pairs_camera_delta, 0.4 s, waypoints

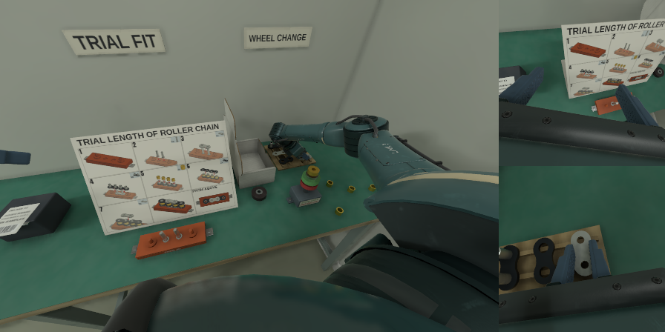R 256 -49 768, 69 39 61, 28 64 -72, 22. L -445 -19 284, 11 6 99, 99 10 -12, 110. Base. Head -29 42. Camera 510, 0 -74 -67

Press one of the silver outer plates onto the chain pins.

R: position x=-1 y=-22 z=-20 grip=-22 | L: rotation rx=+0.3 ry=+0.7 rz=+0.1 | base forward=+0 left=+0 turn_left=+0.0 | head pan=+0.9 tilt=-0.1
